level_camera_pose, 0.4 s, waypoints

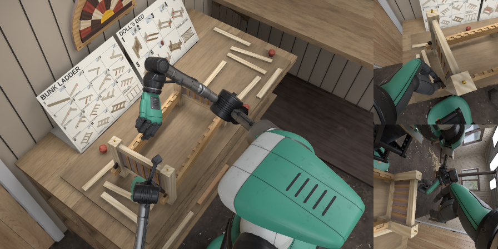R -147 977 657, -53 82 -24, 38 -3 -93, 11, tips 15 29 124, 15 65 125, 6 43 74, -10 40 66, -22 39 59. L -113 1143 542, 45 85 26, 84 -31 -46, 0, tips 15 -37 124, 16 -55 126, 7 -45 63, -10 -43 56, -22 -41 51. Base. Camera 1320, 0 82 58, 100 0 0
R463744414447582476538497407011t500500500i500500500m500500500r500500500l500500500 L472786386545585526584469454000t500500500i500500500m500500500r500500500l500500500 B500500500

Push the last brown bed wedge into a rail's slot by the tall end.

Rt500501500i500499500l500500499 L470786386555580523579458456000t502487496i502515494r500501500l501501500
